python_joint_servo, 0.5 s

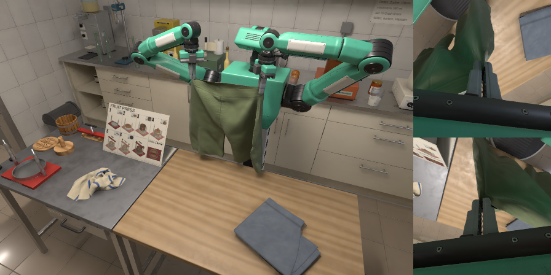R joints 138 61 -78 129 -37 111 -134, 274 -257 516, 5 2 -100, -57 82 -1, 3. L joints 148 35 -93 121 -35 89 -146, 293 84 516, 3 -4 -100, 78 62 0, 3. Torso joints 648. Camera 1311 291 985, -74 -34 -58, -41 91 0
right.servo_j([2.417, 1.073, -1.370, 2.246, -0.647, 1.932, -2.343])
right.gripper.move(0.003)
left.servo_j([2.586, 0.607, -1.624, 2.116, -0.614, 1.552, -2.542])
left.gripper.move(0.003)
torso.move(0.648)

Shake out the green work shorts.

right.servo_j([2.238, 1.099, -1.474, 2.249, -0.911, 1.849, -2.465])
right.gripper.move(0.005)
left.servo_j([2.437, 0.573, -1.757, 2.084, -0.821, 1.457, -2.614])
left.gripper.move(0.000)
